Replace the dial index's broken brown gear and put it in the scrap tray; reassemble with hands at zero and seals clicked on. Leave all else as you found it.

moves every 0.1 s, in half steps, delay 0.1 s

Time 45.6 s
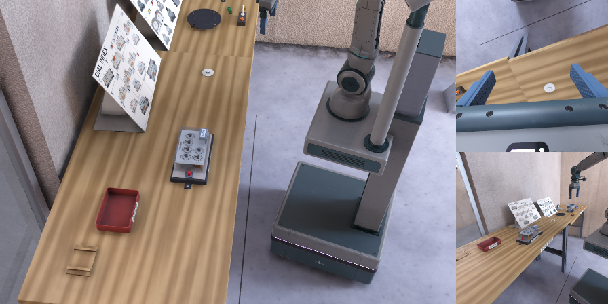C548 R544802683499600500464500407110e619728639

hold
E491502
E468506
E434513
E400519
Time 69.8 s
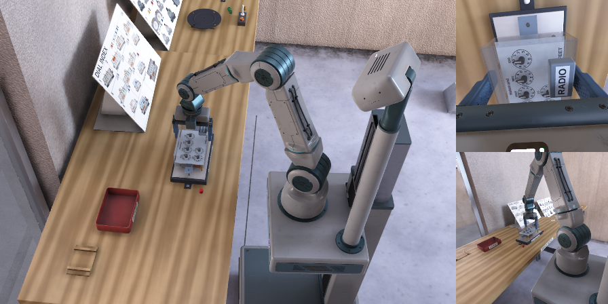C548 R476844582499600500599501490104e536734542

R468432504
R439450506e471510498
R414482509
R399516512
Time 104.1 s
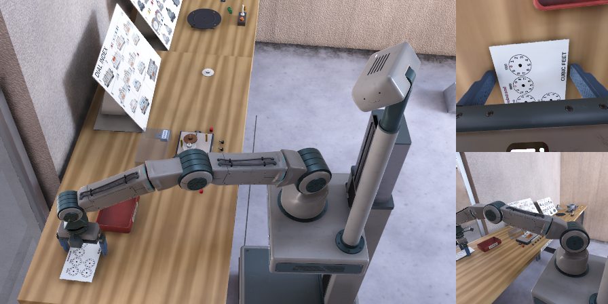C548 R397864480500600500599500488110e481791501

R523442533
R543444558
R558456580
R562466589
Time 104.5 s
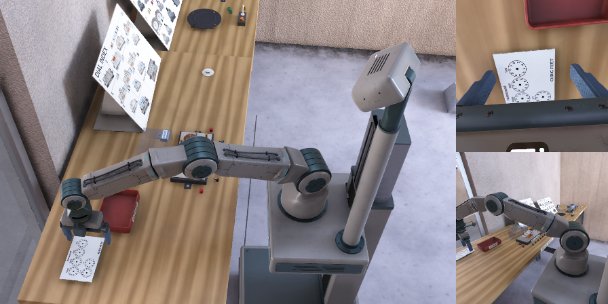C548 R403854488500600500599500488110e489773507

R565474590500498500460
R565478590500498500460e551424536
R566478591500500500460
R565480590
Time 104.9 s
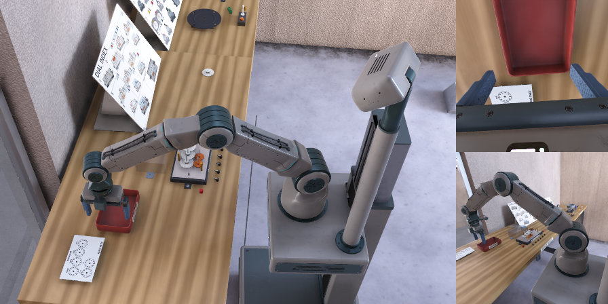C548 R418848509499600499599501488110e500757515

R566482591
R565480590
R565480590501498497460
R565480590501498497460
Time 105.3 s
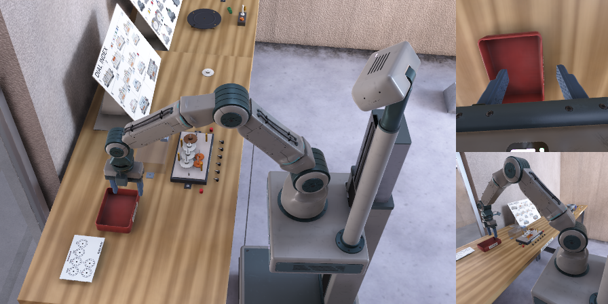C548 R430845526499600500599501488069e510747523

R565480590
R565480590
R565480590
R563480591500500500500
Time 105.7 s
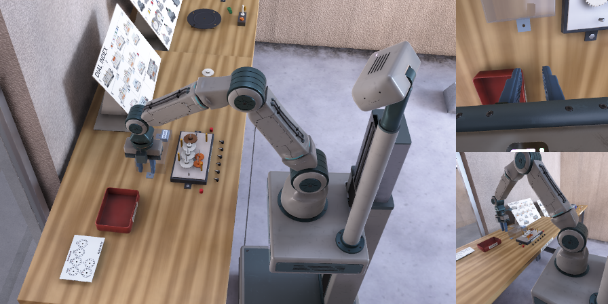C548 R444841545500600500599500489030e521740531

R565480590
R565482590
R565484590
R563486591
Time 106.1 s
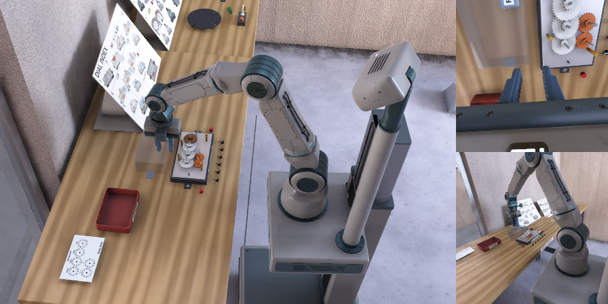C548 R459837566499600500599500489030e530736536

R564498588
R561516587
R550544571
R531570544e473516522
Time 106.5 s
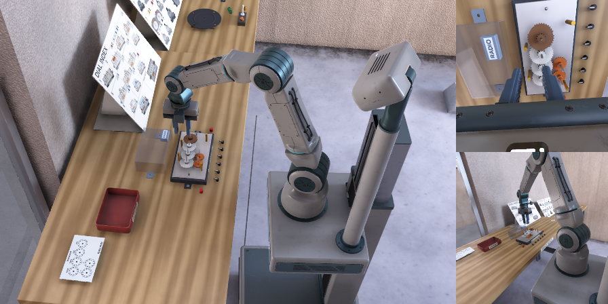C548 R472840584500600500599500489030e533735541

R514576517
R504560503
R501534502
hold
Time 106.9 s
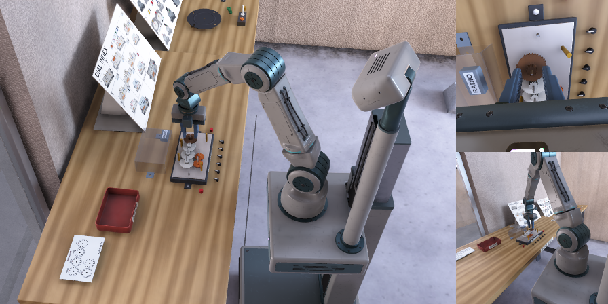C548 R473852586500600500599500489030e527739544

R500502500
hold
hold
R500500500500500500470
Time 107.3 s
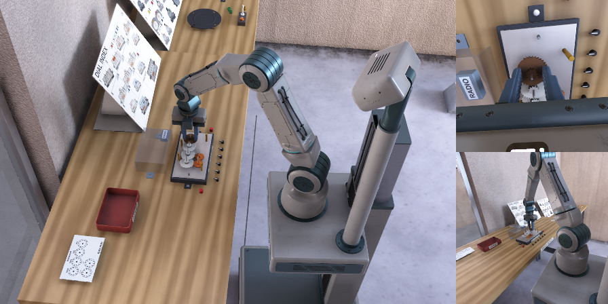C548 R473853586500600500599500489030e527739544

hold
hold
hold
R500488500
R500464500
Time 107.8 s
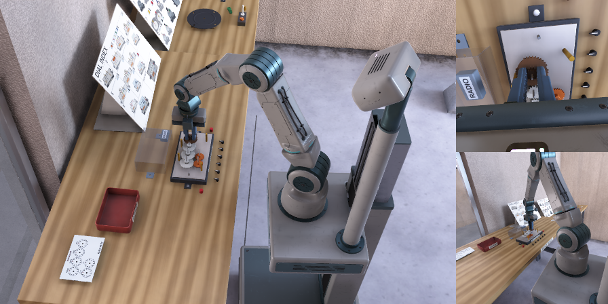C548 R473853586500600500599500489014e527739544

R493438492
R483422477
R463432454
R446458434
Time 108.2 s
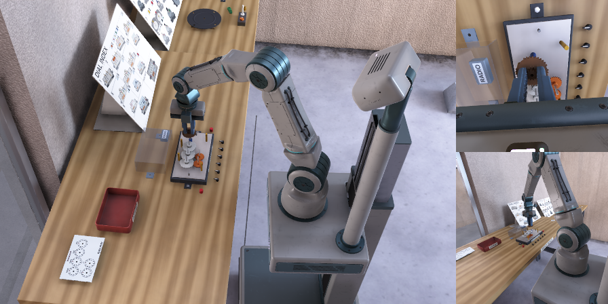C548 R471840583500600500599500489014e533735540

R435486419
R432506414
R432514414
R432518414
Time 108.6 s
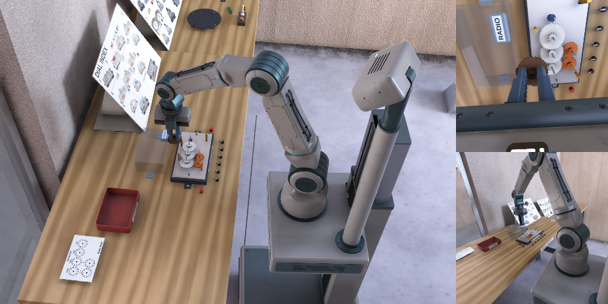C548 R458837567500600500599500489014e527737535

R431518415
R431520415
R432520414
R432520414e449530466
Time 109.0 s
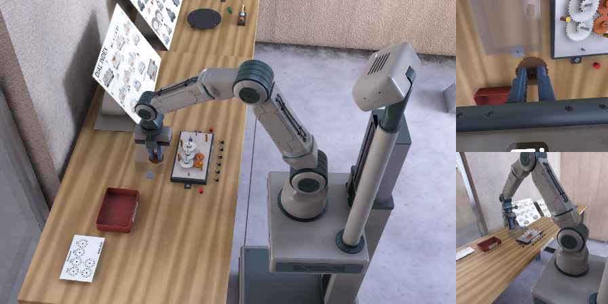C548 R443841549500600500599500489014e517742530

R433522416e449534464
R432524417
R432526418
R434528417
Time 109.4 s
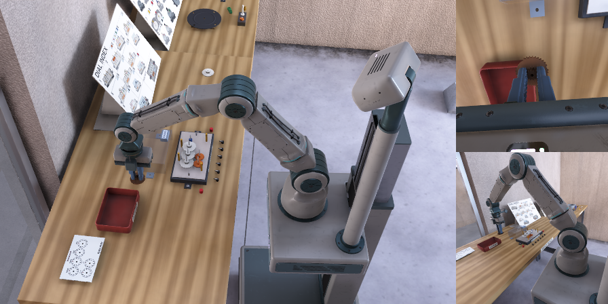C548 R429846531500600500599500489014e506750523

R441532425
R453536439
R470530462
R487516484
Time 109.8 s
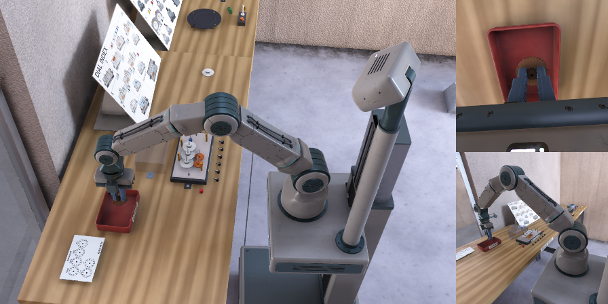C548 R418853516500600500599500489014e498759518

hold
hold
hold
R500518500
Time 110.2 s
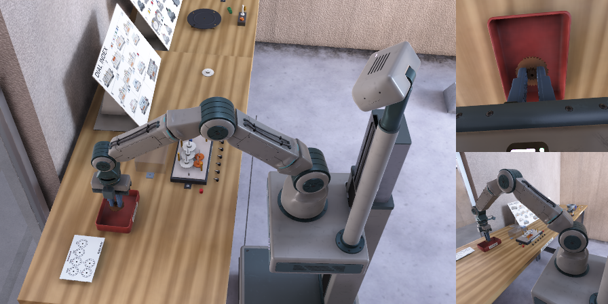C548 R417854515500600500599500489014e497759518

R500536500
R500544500
R500538500
R503530501
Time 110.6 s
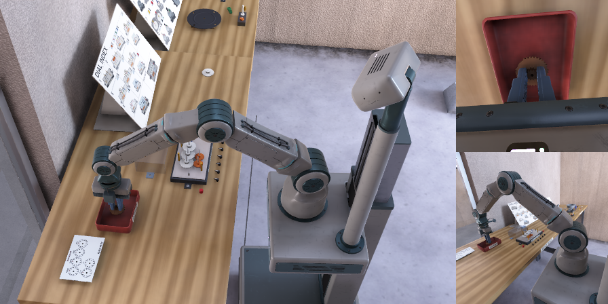C548 R417860515500600500599500489014e495762518

R501522502
R500510500
hold
hold
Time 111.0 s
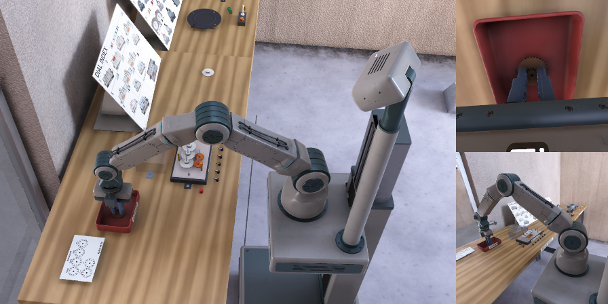C548 R417864515500600500599500489014e494763518

R500502500500500500515
hold
hold
hold
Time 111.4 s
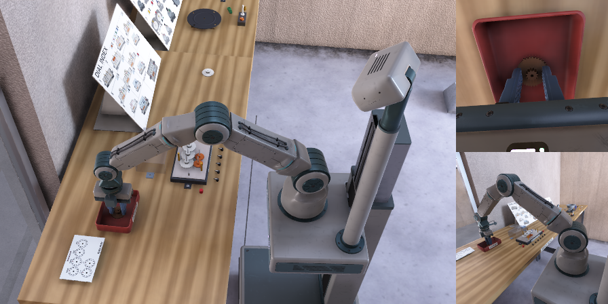C548 R417864515500600500599500489029e494763518

R503486505
R505462513
R513446536
R527448565
R535458588e534462534
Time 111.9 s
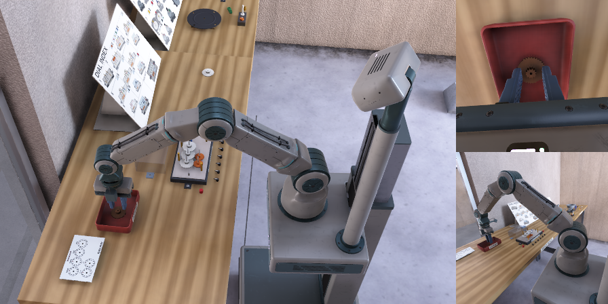C548 R419857520500600500599500489029e499757521

R539468597
R539476597
R540482599502498499500
R541484600502496499500
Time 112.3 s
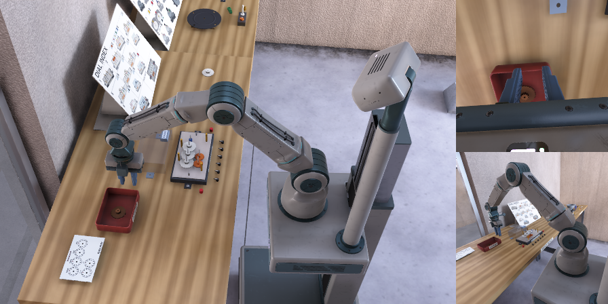C548 R427850540500600500599500489029e505751530

R541486600502494499500
R540488601503492501500
R539490600503492501500
R540492599504492500500
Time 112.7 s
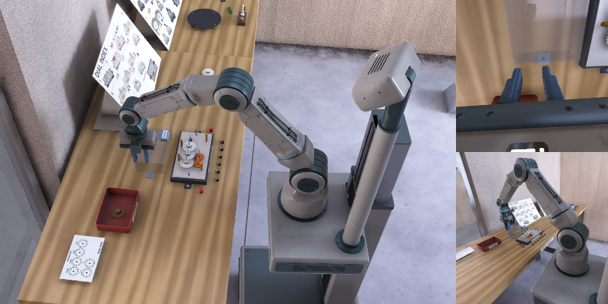C548 R437847564499600502600501495029e510748538

R541494600504494498500
R541494600502494499500
R540494601502496499500e512500534
R540494601503496501500e511502533
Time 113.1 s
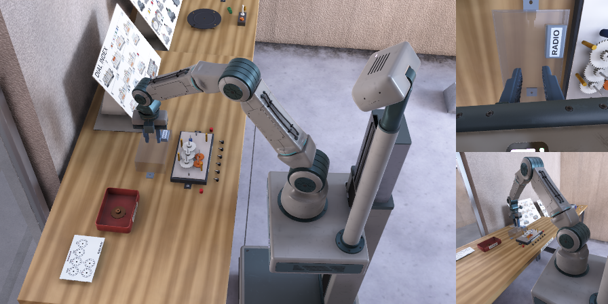C548 R444846583500600503600500499029e514747546

R540496601503496501500
R541498600503496501500
R541498600502496499500
R540496599502494499500
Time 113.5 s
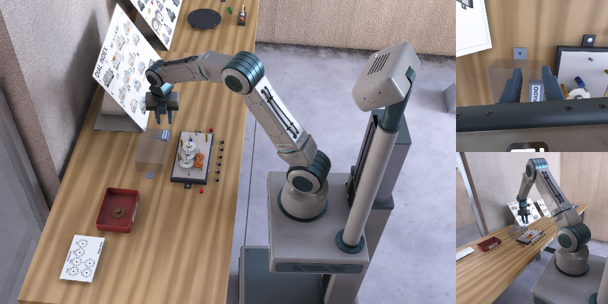C548 R453845607499600505600500502029e516749555

R540498601
R540498601503496501500
R540500601503494501500
R540500599503494501500
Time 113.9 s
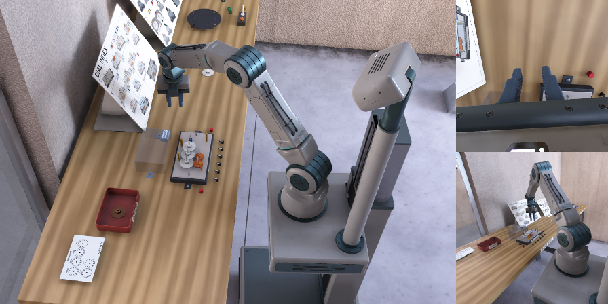C548 R462845628499600506600500506029e518752566

R541500600503494501500
R540500601503494501500
R540502601504494500500
R540504601504494500500e506538552
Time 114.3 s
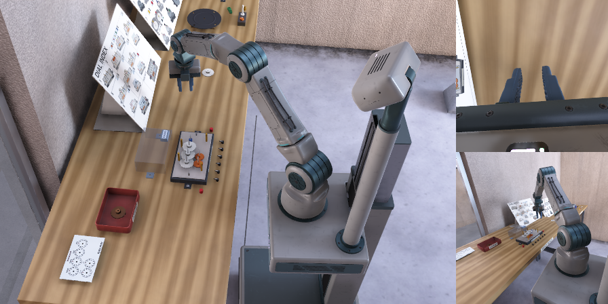C548 R469845646499600508600501510029e520759577

R540506599503494501500e506544553
R540506599503494501500
R541510600
R540514601
